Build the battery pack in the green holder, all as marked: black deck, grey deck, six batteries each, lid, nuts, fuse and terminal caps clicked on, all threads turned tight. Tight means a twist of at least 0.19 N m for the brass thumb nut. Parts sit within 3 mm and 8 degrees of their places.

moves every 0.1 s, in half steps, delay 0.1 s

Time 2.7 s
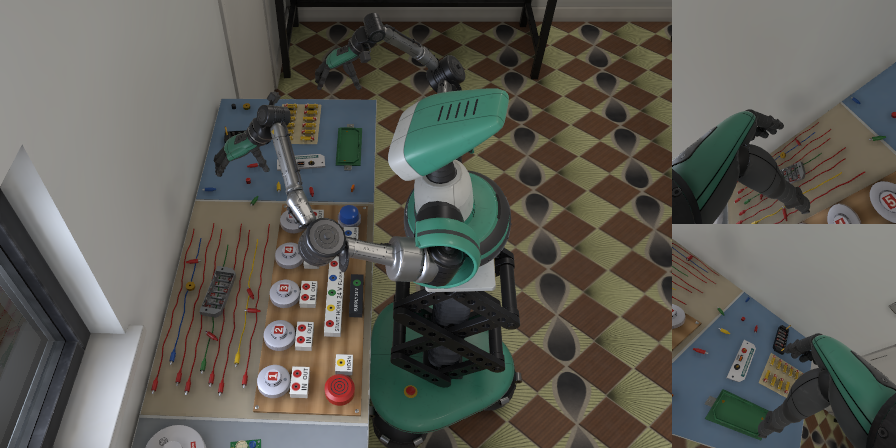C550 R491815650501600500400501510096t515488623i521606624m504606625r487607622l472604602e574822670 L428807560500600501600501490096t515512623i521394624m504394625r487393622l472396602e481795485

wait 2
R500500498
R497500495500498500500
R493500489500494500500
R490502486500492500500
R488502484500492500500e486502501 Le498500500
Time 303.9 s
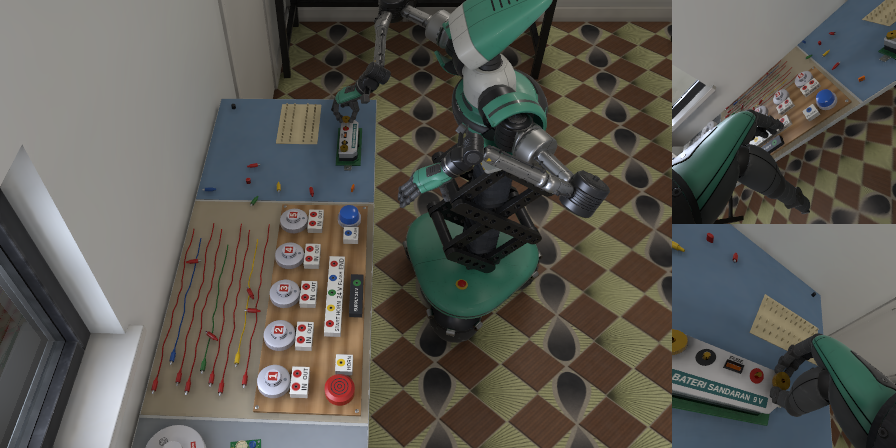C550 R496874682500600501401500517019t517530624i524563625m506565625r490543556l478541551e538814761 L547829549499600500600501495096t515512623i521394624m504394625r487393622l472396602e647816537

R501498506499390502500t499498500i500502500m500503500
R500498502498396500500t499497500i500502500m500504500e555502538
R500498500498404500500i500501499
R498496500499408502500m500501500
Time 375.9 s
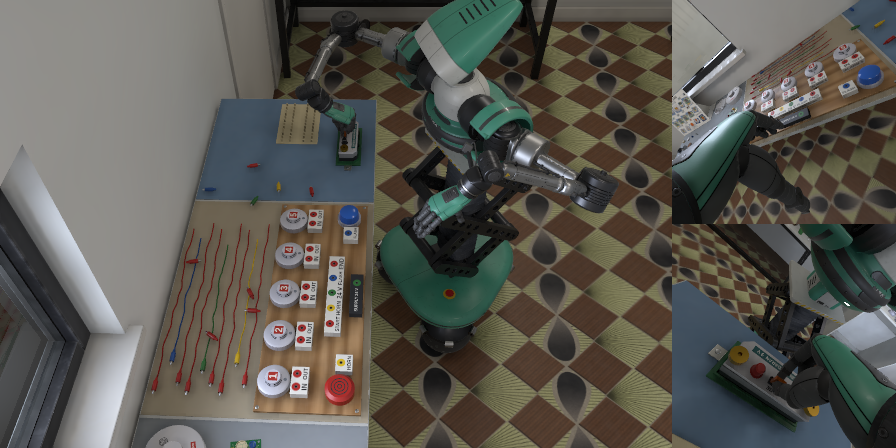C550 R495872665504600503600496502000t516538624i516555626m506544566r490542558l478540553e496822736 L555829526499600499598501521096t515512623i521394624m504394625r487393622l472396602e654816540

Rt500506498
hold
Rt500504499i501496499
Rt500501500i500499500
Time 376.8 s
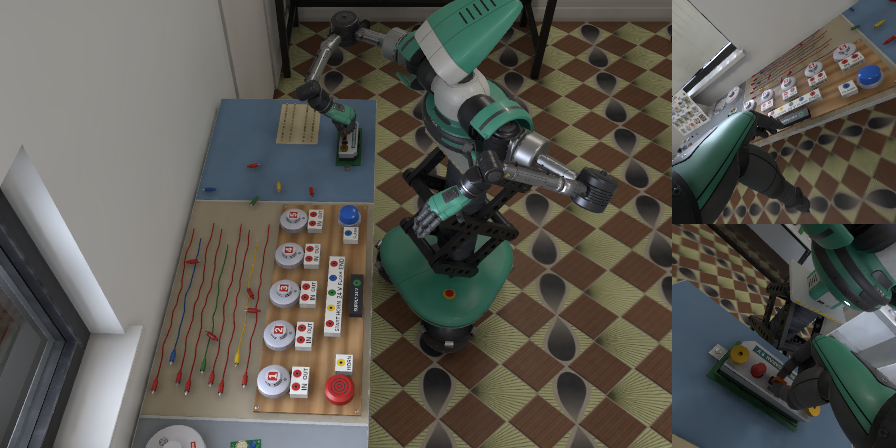C550 R495873665504600503600496502000t516536625i516557626m506544566r490542558l478540553e496822736 L555829526499600499598501521096t515512623i521394624m504394625r487393622l472396602e654816540

Ri500505500m500499503r500500502l501498503
Ri500503500m500498504r500500502
Rt499499500m500498504r500500502l501498503
R500498500m500499503r500500502l500500502
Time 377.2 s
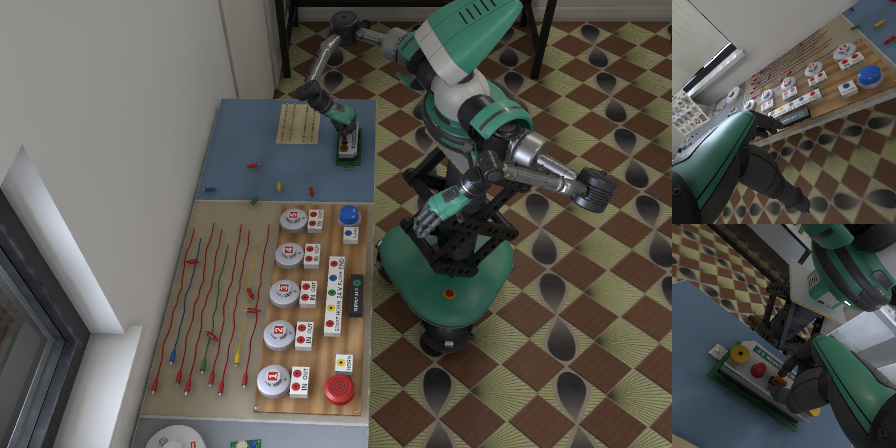C550 R495873665504600503600496502006t516532625i516562626m506543569r490542560l479539556e496822736 L555829526499600499598501521096t515512623i521394624m504394625r487393622l472396602e654816540

R500490500m500500502r500500502l500500502
R500480500m500501502r500500502
R502464500r500500502l500500502
R502454500r500500502
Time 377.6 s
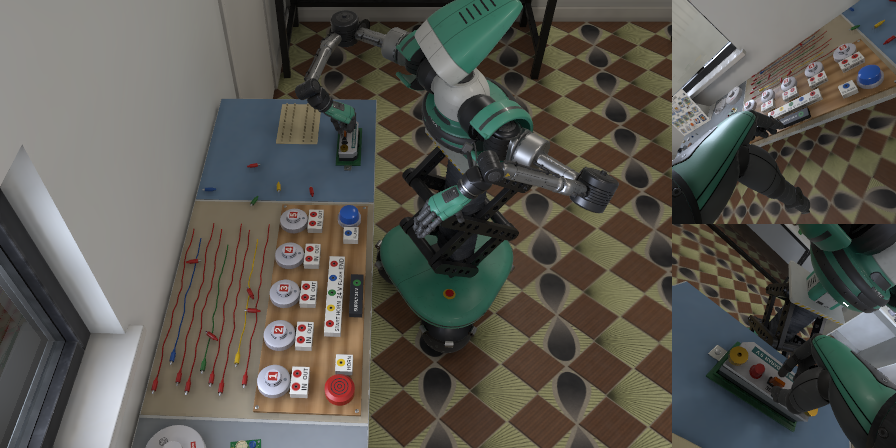C550 R495871665504600503600496502006t515532625i516562626m506542572r490541563l479538558e496821736 L555829526499600499598501521096t515512623i521394624m504394625r487393622l472396602e654816540

R500468500m500501502
R500488500r500499501
Rr500499501
hold
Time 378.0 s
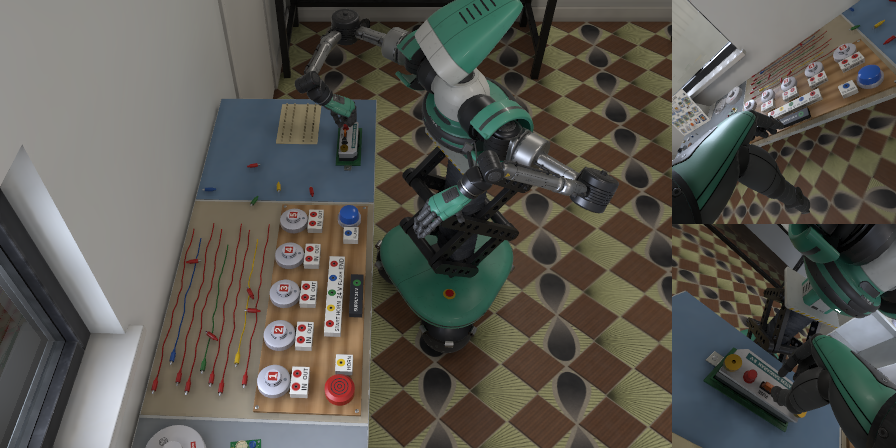C550 R495865665503600503600496502006t515531625i516562626m506543574r490541565l478538559e496820736 L555829526499600499598501521096t515512623i521394624m504394625r487393622l472396602e654816540

Rt501501500i499501500
Rt517506499i499510501m500500505r500500502
Rt540524490i498545496m498515535r500499518l501500507
Rt548541475i506564485m496561550r496527549l496510532
Rt533554461i509562475m497602525r491579546l487548544
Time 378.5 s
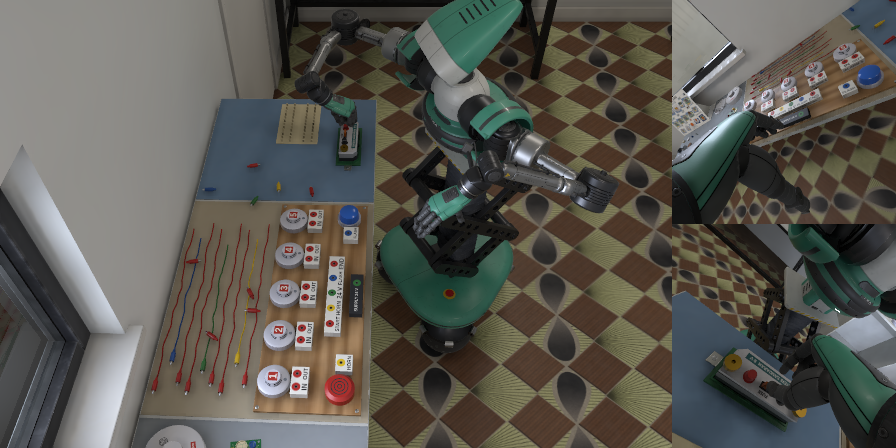C550 R495865665504600503600496502007t533538624i514576627m506544585r490539570l479538561e496820736 L555829526499600499598501521096t515512623i521394624m504394625r487393622l472396602e654816540

Rt505552457i509538478m498591497r493599516l477577522
Rt489535471i507516487m502550480l483572495
Rt494513488i504505496l492535487
Rt497499502i499492507m501492505r501505496l501508494
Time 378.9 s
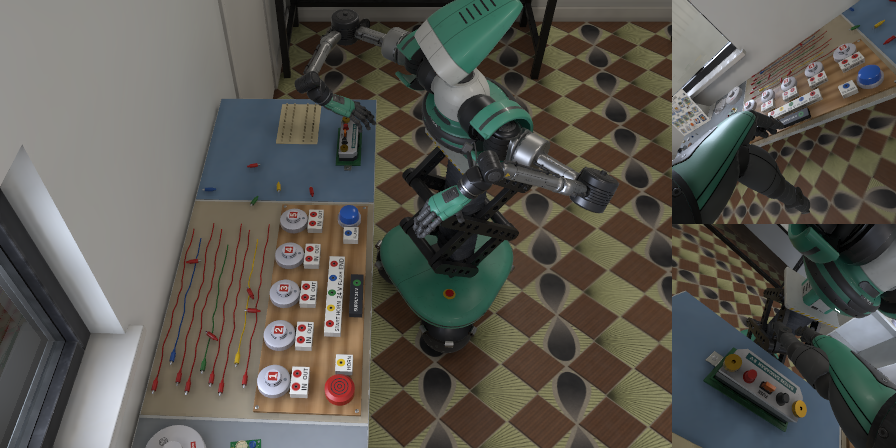C550 R495865665504600503600496502029t563598578i524638603m503646610r482632609l459608597e496820736 L555829526499600499598501521096t515512623i521394624m504394625r487393622l472396602e654816540

Rt497484511i492462524m500453518r501472514l502491507
Rt486471513i491428525m500410499r504427510l508458513
Rt474459506i495422514m502412466r506408474l516428490
Rt469459496i499449502m503444451r506433449l516436466
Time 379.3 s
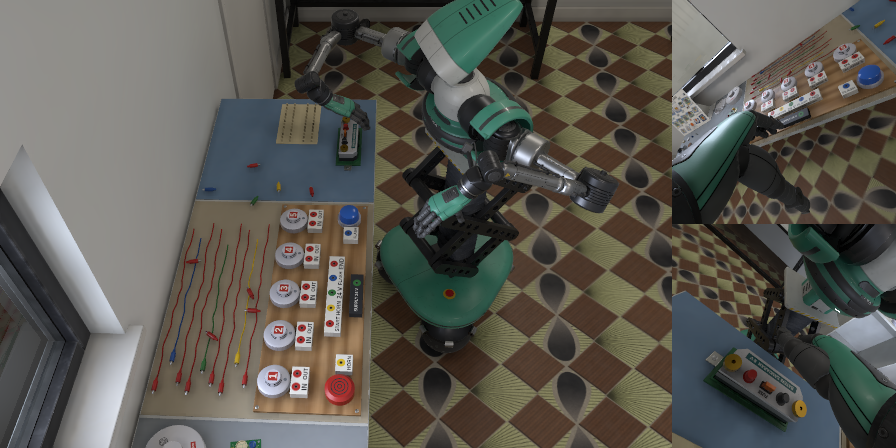C550 R495865665504600503600496502000t555588586i518604624m503599625r484607619l461603600e496820736 L555829526499600499598501521096t515512623i521394624m504394625r487393622l472396602e654816540

Rt476470492i500479497r503472457l517467457
Ri500495499l507495476
Rt493494498i500496499m500500495r500499494l501499491
R500500500501502498500t497498498i501496499r500501495l501500497
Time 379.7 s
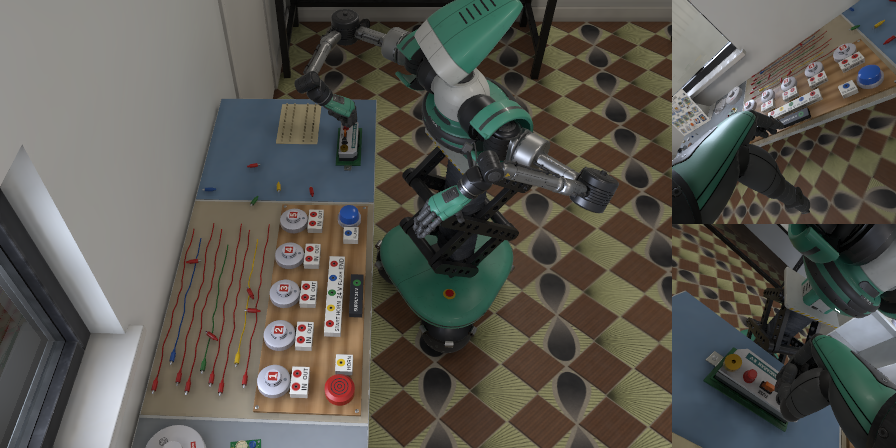C550 R495865665504600503600496502000t524547582i516553626m506543577r490540571l478539563e496820736 L555829526499600499598501521096t515512623i521394624m504394625r487393622l472396602e654816540

R496502501503518489500i501496499r500501496l500500498
R492504502503536479500t499499499
R488504503503552470500e518504524
R489504505500558467500e524504529
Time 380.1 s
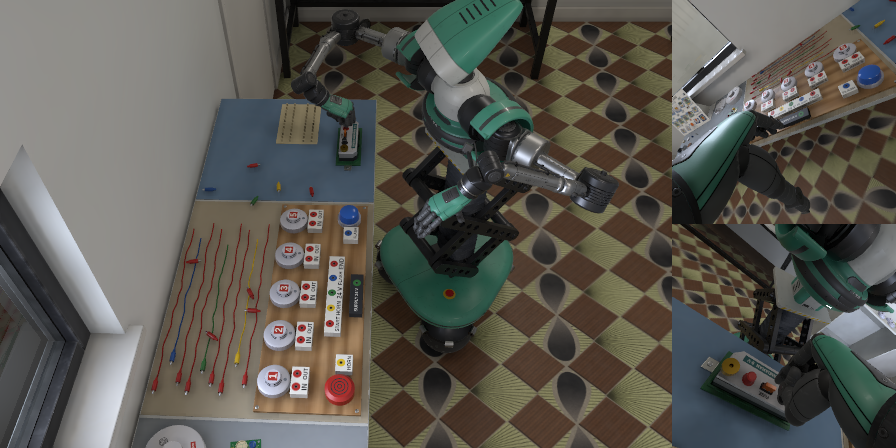C550 R494865665512599504599489490000t521545580i518549625m506544574r490540566l478539560e496821737 L555829526499600499598501521096t515512623i521394624m504394625r487393622l472396602e654816540

R489506507497552470500
R493506506496540476500
R496502501497522486500
R498500500
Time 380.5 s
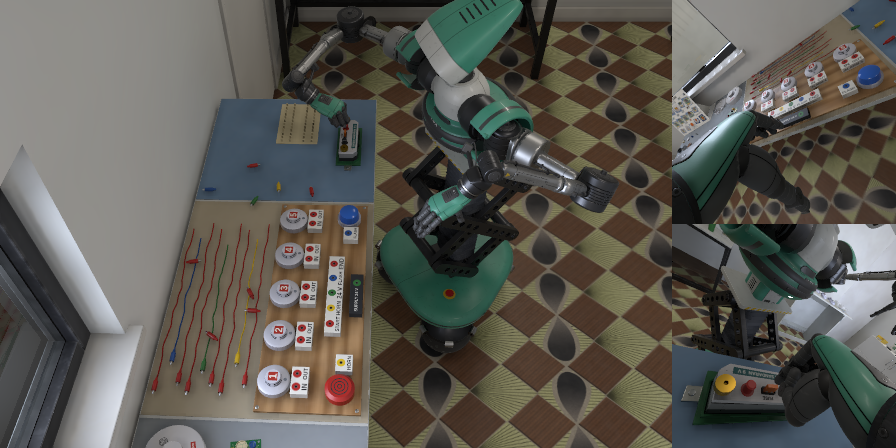C550 R493866665533594496584469456000t521544580i518548625m506544574r490540566l478539560e501822743 L555829526499600499598501521096t515512623i521394624m504394625r487393622l472396602e654816540

hold
hold
R502510500
R502520500
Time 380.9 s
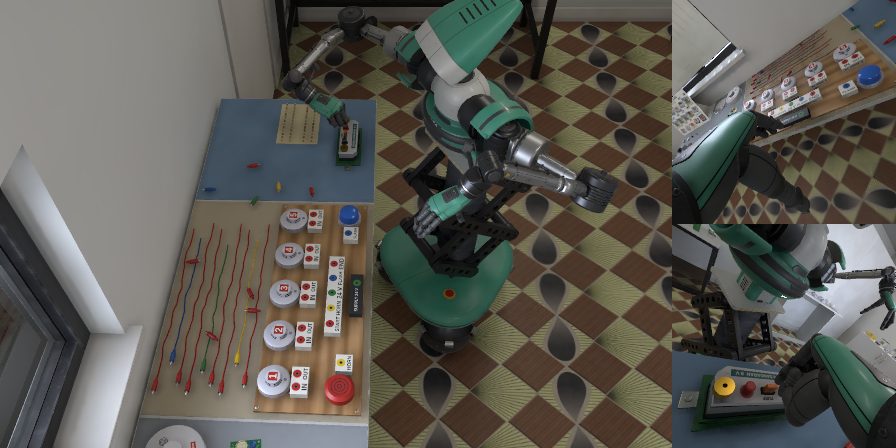C550 R493866665534594494582467453000t521544580i518548625m506544574r490540566l478539560e502822743 L555829526499600499598501521096t515512623i521394624m504394625r487393622l472396602e654816540

R500520500
R500514500
R500512500
R500512500
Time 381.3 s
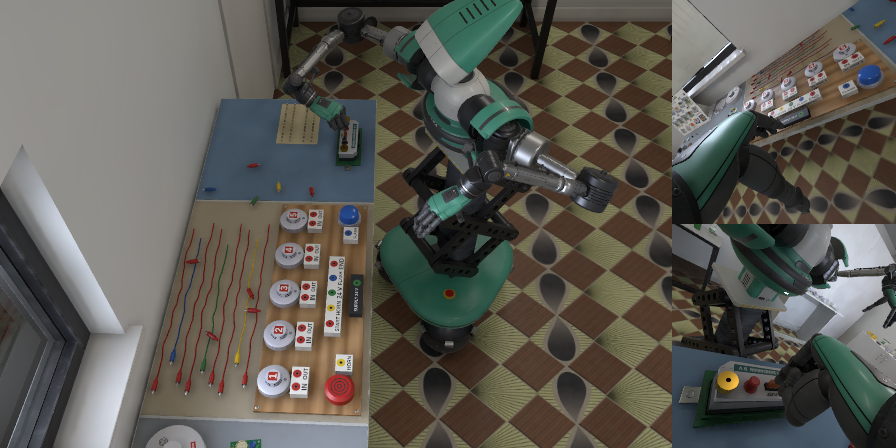C550 R493870665534594494582467453000t521544580i518548625m506544574r490540566l478539560e502823743 L555829526499600499598501521096t515512623i521394624m504394625r487393622l472396602e654816540

R500514500
R500518502
R500524502i499499500
R500528502
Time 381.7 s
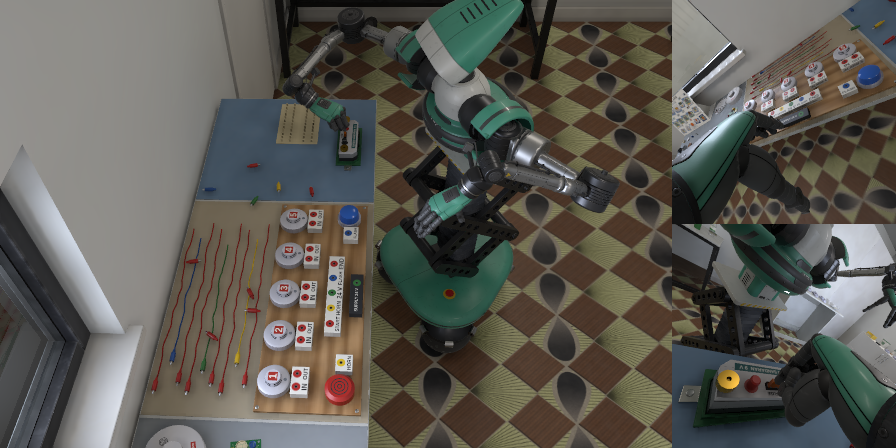C550 R493870665534594493582466454000t521544580i518548625m506544574r490540566l478539560e501823743 L555829526499600499598501521096t515512623i521394624m504394625r487393622l472396602e654816540

hold
R498528500
hold
Ri500497499
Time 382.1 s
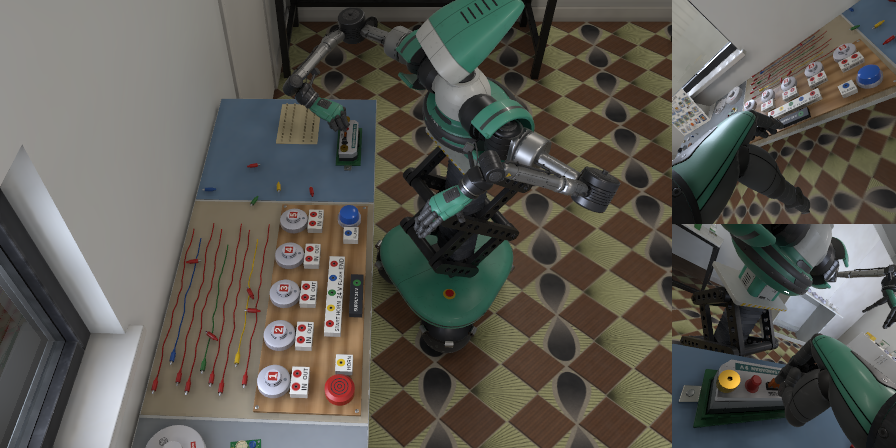C550 R493871665535593493582466454000t521544580i517549625m506544574r490540566l478539560e501824743 L556829526499600499598501521096t515512623i521394624m504394625r487393622l472396602e654816541

R500524500
R500514500
R498500500i500496499
R499490502
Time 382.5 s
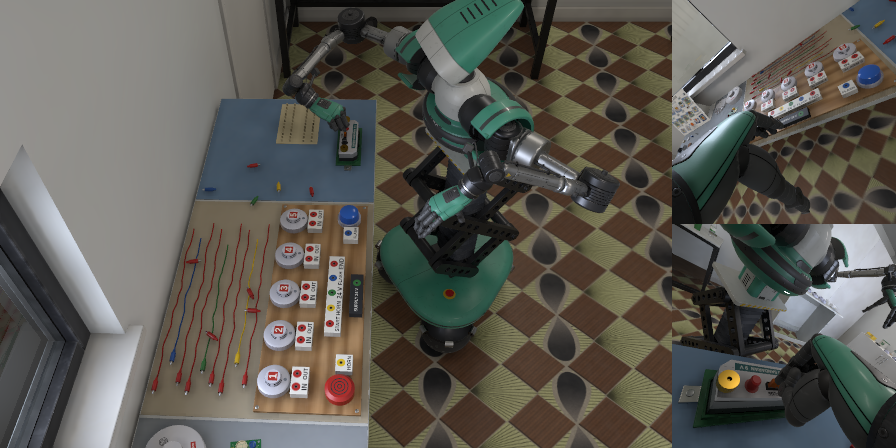C550 R493870665535594493582466454000t521544580i517548625m506544574r490540566l478539560e501824743 L555829526499600499598501521096t515512623i521394624m504394625r487393622l472396602e654816541

R499482502
R500486502i500501500
R500500500
R500510500
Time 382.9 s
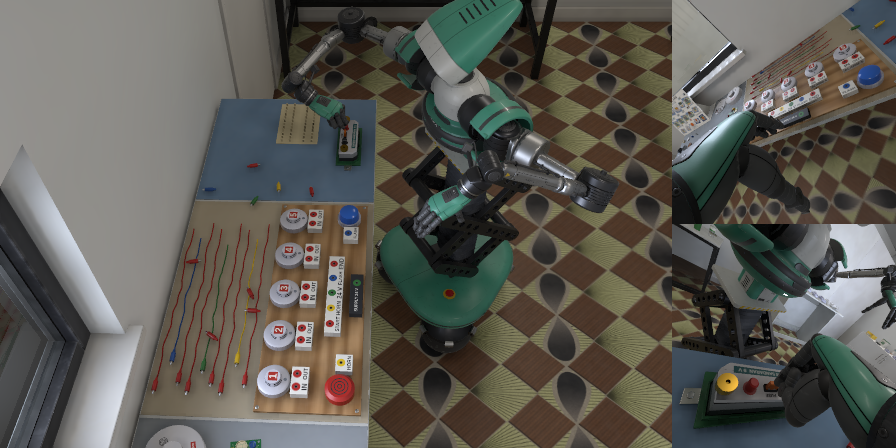C550 R493868666534594494582467453000t521544580i518545624m506544574r490540566l478539560e502823743 L555828526499600499598501521096t515512623i521394624m504394625r487393622l472396602e654816540

R500512500
R500512500
R500512500
R500516502
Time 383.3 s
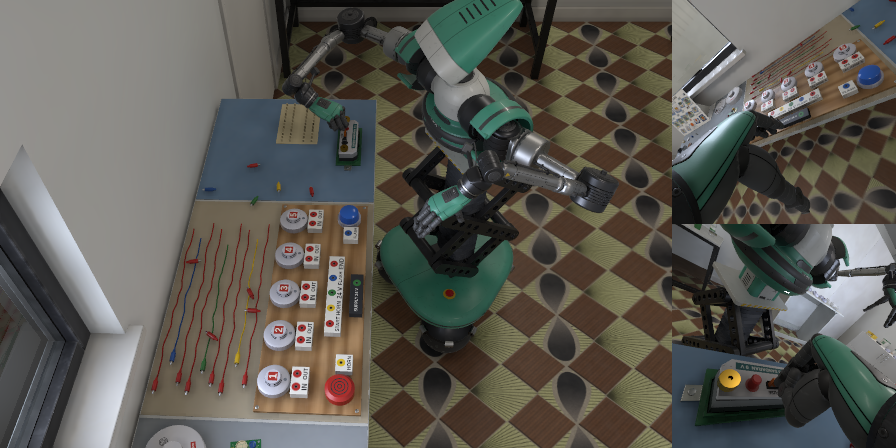C550 R493870666534594494582467453000t521544580i518545623m506544574r490540566l478539560e502824743 L555828526499600499598501521096t515512623i521394624m504394625r487393622l472396602e654816540

R500524502i500501500
R500532502
R500536500
Ri499503501
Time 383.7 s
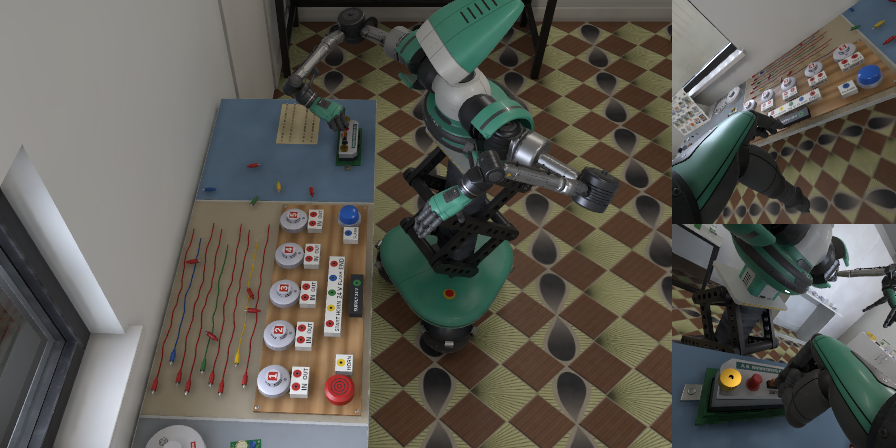C550 R493871666534594493582466454000t521543581i518544623m506544574r490540566l478539560e502824743 L556829526499600499598501521096t515512623i521394624m504394625r487393622l472396602e654816541

R500536502i499504501
hold
Ri499504502
R500534500i499505502
R500520500
R502504500i498508502
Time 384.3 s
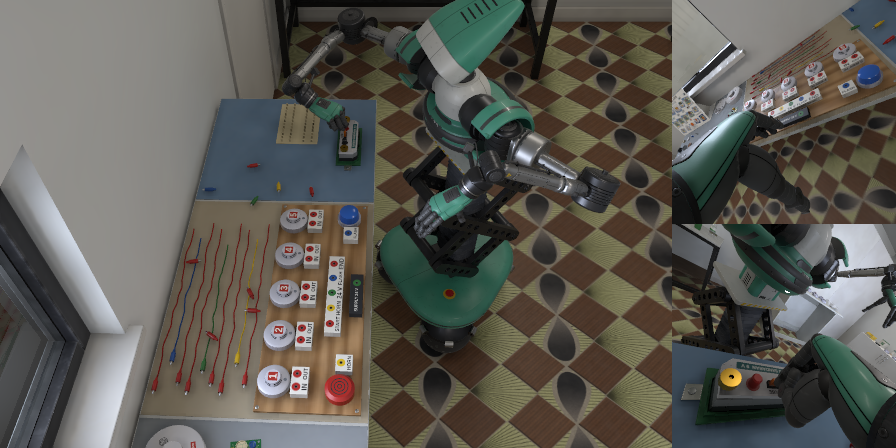C550 R493871666535594493582466454000t521544580i518545624m506544574r490540566l478539560e501824743 L556829526499600499598501521096t515512623i521394624m504394625r487393622l472396602e654816541

R505490497i498508502
R507482494i498507502e500490500
Ri499505501e500488500
R504500499i500499500
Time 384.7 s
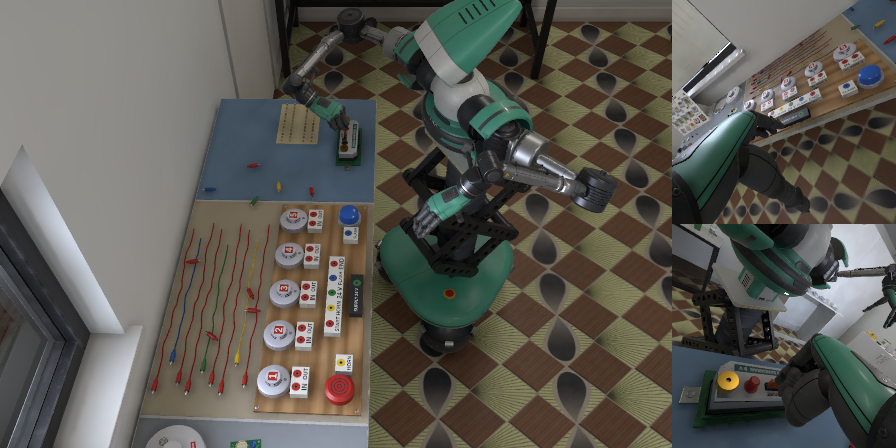C550 R493869665535594494582467453000t521544580i517549625m506544574r490540566l478539560e502823743 L555829526499600499598501521096t515512623i521394624m504394625r487393622l472396602e654816540

R500510500
R498512500i501496499
R498512500
R500514502
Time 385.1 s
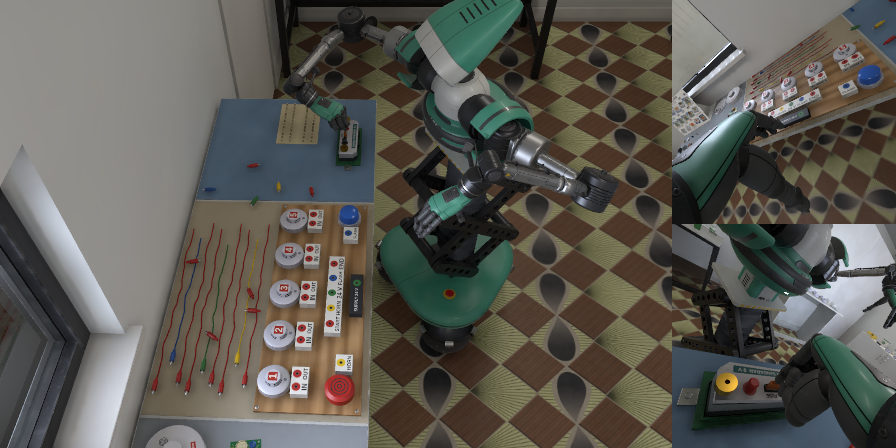C550 R494870665534594494582467454000t521544580i517549625m506544574r490540566l478539560e502823743 L555828526499600499598501521096t515512623i521394624m504394625r487393622l472396602e655816540

R502518501
R502526501
R500532502
R499536502
